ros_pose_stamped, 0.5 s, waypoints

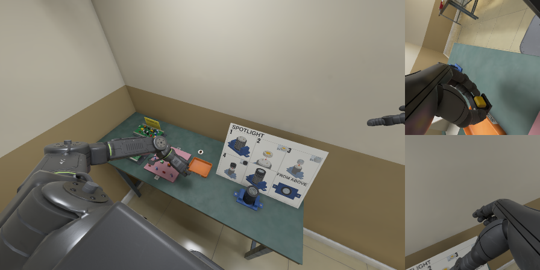R 482 -162 581, 46 57 -68, 77 -64 -1, 81, tips 13 -10 103, 18 89 104, 3 90 105, -11 90 102, -24 88 86. L 411 304 92, 34 -11 -94, 26 97 -2, 21, tips 12 -20 105, 19 -53 105, 5 -56 105, -9 -36 47, -18 -35 43. Base. Camera 123 38 757, 60 34 -72, 49 -87 0
right_pose: {position: {x: 0.4815, y: -0.1620, z: 0.5812}, orientation: {x: -0.829, y: -0.388, z: -0.361, w: 0.178}}
right_gripper: {position: 0.0806}
right_thumb: {thumb_x: 0.0126, thumb_y: -0.0104, thumb_z: 0.1033}
right_index: {index_x: 0.0177, index_y: 0.0890, index_z: 0.1043}
right_middle: {middle_x: 0.0033, middle_y: 0.0896, middle_z: 0.1053}
right_ring: {ring_x: -0.0106, ring_y: 0.0899, ring_z: 0.1022}
right_little: {little_x: -0.0237, little_y: 0.0879, little_z: 0.0858}
left_pose: {position: {x: 0.4107, y: 0.3041, z: 0.0917}, orientation: {x: 0.126, y: 0.976, z: -0.035, w: 0.176}}
left_gripper: {position: 0.0212}
left_thumb: {thumb_x: 0.0123, thumb_y: -0.0204, thumb_z: 0.1046}
left_index: {index_x: 0.0194, index_y: -0.0527, index_z: 0.1046}
left_middle: {middle_x: 0.0048, middle_y: -0.0558, middle_z: 0.1054}
left_ring: {ring_x: -0.0089, ring_y: -0.0363, ring_z: 0.0473}
left_little: {little_x: -0.0183, little_y: -0.0349, little_z: 0.0432}
base: {forward: 0.0000, left: 0.0000, turn_left: 0.000}

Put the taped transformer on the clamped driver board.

right_pose: {position: {x: 0.4808, y: -0.1619, z: 0.5814}, orientation: {x: -0.828, y: -0.391, z: -0.361, w: 0.177}}
left_pose: {position: {x: 0.4100, y: 0.3045, z: 0.0920}, orientation: {x: 0.126, y: 0.975, z: -0.036, w: 0.177}}
left_gripper: {position: 0.0073}
left_thumb: {thumb_x: 0.0131, thumb_y: -0.0341, thumb_z: 0.1016}
left_index: {index_x: 0.0188, index_y: -0.0480, index_z: 0.1031}
left_middle: {middle_x: 0.0048, middle_y: -0.0468, middle_z: 0.1024}
left_ring: {ring_x: -0.0086, ring_y: -0.0361, ring_z: 0.0470}
left_little: {little_x: -0.0179, little_y: -0.0345, little_z: 0.0435}
base: {forward: 0.0563, left: 0.1307, turn_left: 0.132}
